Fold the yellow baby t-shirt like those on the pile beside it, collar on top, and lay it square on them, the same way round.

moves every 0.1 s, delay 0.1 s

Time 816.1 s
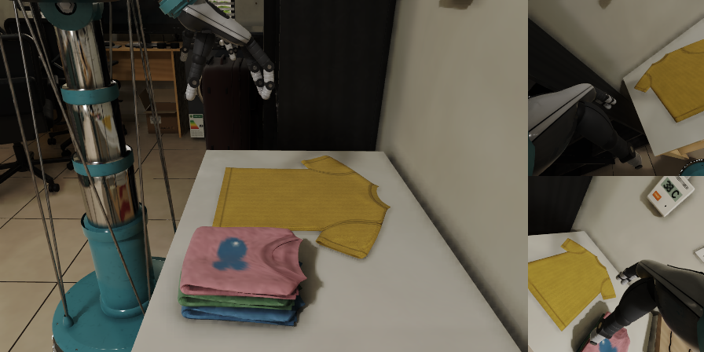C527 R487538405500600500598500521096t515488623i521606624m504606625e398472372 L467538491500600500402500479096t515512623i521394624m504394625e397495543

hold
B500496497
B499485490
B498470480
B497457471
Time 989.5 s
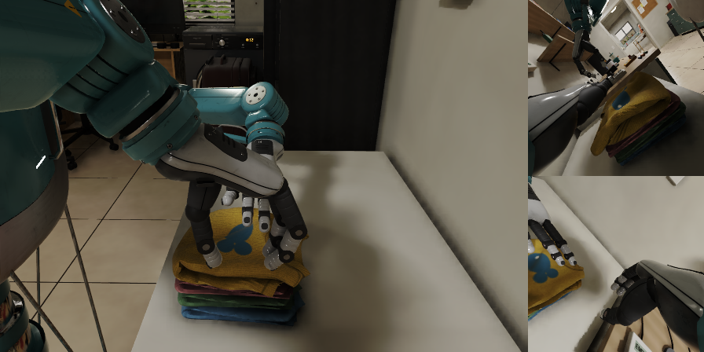C527 R497558329500600500599500514040t515519625i521574625m504574625e458495254 L498584380500592461497539592030t555396574i527356597m505347602e442555459

L500505497
L499505497
L499505498500500499500
L500505498
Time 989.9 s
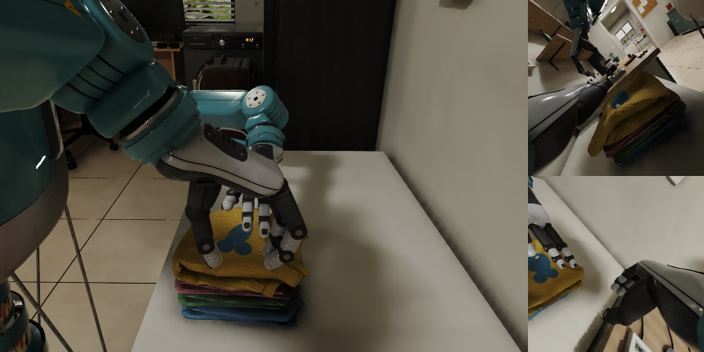C527 R497558329500600500599500514040t515519625i521574625m504574625e458495254 L498586378500592461497539592030t555396574i527356597m505347602e442556458

L500506497
L499506497
L499506498
L500505498
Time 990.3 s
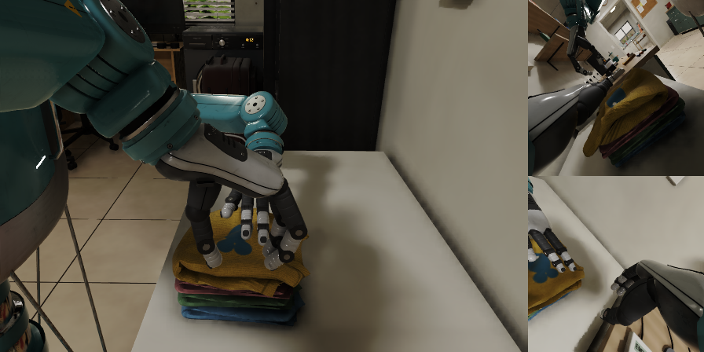C527 R497558329500600500599500514040t515519625i521574625m504574625e458495254 L498588377501592461497539592030t555396574i527356597m505347602e441557457

L500505498
L500505498
L500505498
L500505498
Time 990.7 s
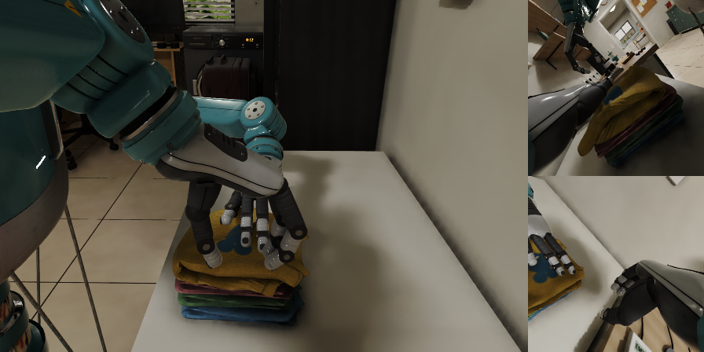C527 R497558329500600500599500514040t515519625i521574625m504574625e458495254 L498590376501592461497539592030t555396574i527356597m505347602e441557456

L500506498
L500506498
L500505498
L500505498
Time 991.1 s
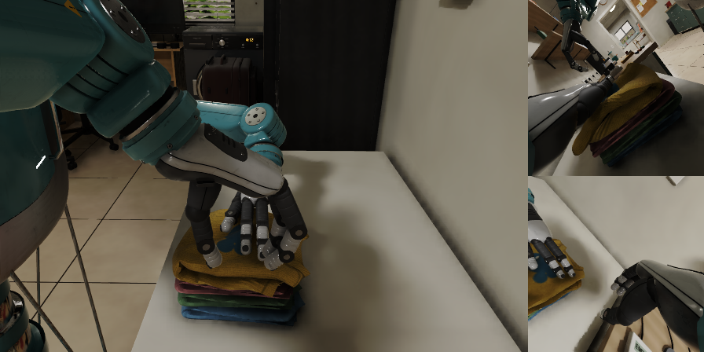C527 R497558329500600500599500514040t515519625i521574625m504574625e458495254 L498593376501592461497539592030t555396574i527356597m505347602e441558455

L500505498
L500506499
L500506499
L500505498
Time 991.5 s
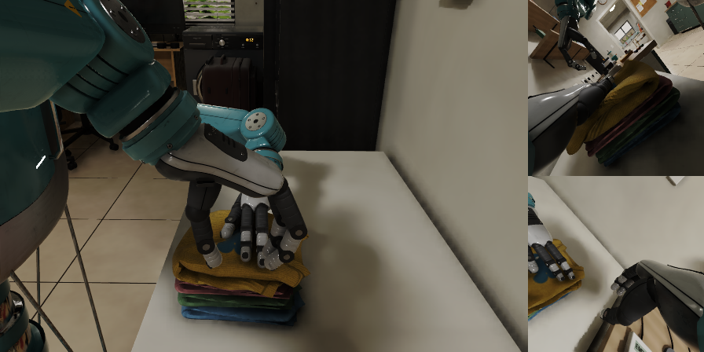C527 R497558329500600500599500514040t515519625i521574625m504574625e458495254 L498595375500592461497539592030t555396574i527356597m505347602e441559454

L500505498
L500504499
L500502500
hold
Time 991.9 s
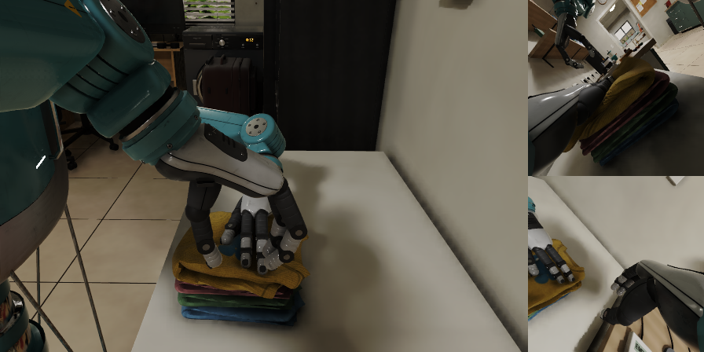C527 R497558329500600500599500514040t515519625i521574625m504574625e458495254 L498597374501592461497539592030t555396574i527356597m505347602e441559453

Li500501500
hold
R499500500t500494500i500506500m500506500 L500499500
R499499500t500489500i500511500m500512500 L500497500
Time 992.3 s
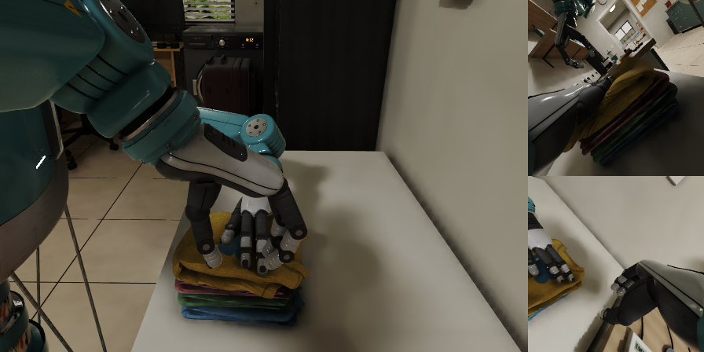C527 R497558329500600500599500514042t515518625i521575625m504575625e458495254 L498597374501592461497539592029t555396574i527357596m505347602e441559453

Rt500484500i500516500m500516500 L500495500
R499499500t500485500i500515500m500515500 L500493500
R499499499 L501492500
R499498499 L501490500
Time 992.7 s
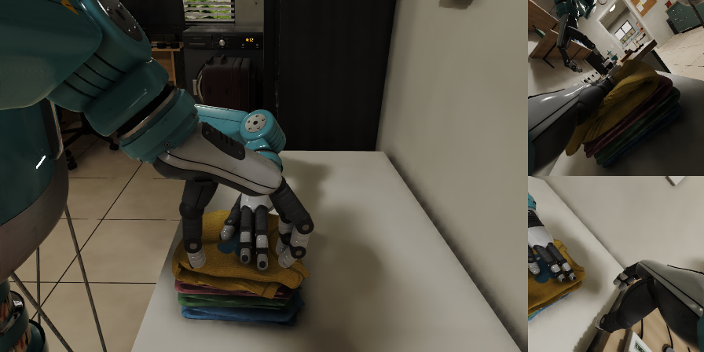C527 R496558329500600500599500514076t515501625i521593625m504593626e457494254 L498594374501592461497539592029t555396574i527357596m505347602e441558454

R499498500500499500500 L500489500500500501500
R499498500 L500488500
R498498500 L500486502500498501500
R498498499 L499484506501495502500
